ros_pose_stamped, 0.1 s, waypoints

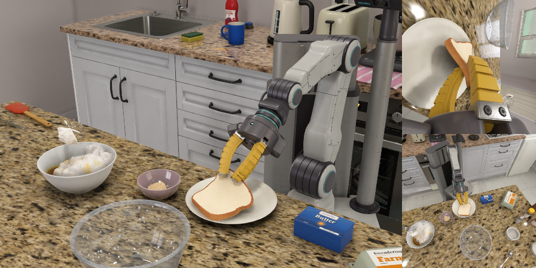R 368 -202 68, 69 -45 -56, 47 -31 83, 16. Camera 1307 -122 601, -90 -14 -41, -14 99 -2
pose: {position: {x: 0.3685, y: -0.2019, z: 0.0678}, orientation: {x: 0.777, y: 0.421, z: 0.223, w: 0.412}}
gripper: {position: 0.0164}

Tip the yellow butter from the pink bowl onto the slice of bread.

pose: {position: {x: 0.3541, y: -0.1927, z: 0.0478}, orientation: {x: 0.780, y: 0.422, z: 0.220, w: 0.405}}
gripper: {position: 0.0148}
